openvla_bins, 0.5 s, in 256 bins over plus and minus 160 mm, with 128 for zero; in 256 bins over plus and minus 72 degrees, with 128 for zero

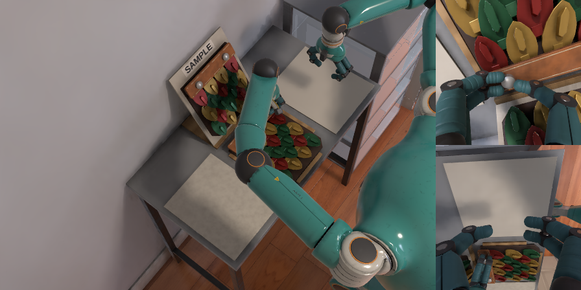R 329 -225 1697, 8 45 89, 78 53 -34, 44, tips 0 -31 129, 12 30 131, -12 30 130. L 144 -101 1750, 6 43 90, -88 44 -16, 13, tips 0 16 130, 12 -13 131, -12 -13 131. Base. Camera 1546, -9 -46 -88

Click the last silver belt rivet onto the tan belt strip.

128 128 128 128 128 128 88 128 128 128 128 128 128 128 128 128 128 125 122 128 128 128 59 128 134 129 128 120 128 128 120 128 128 128 128
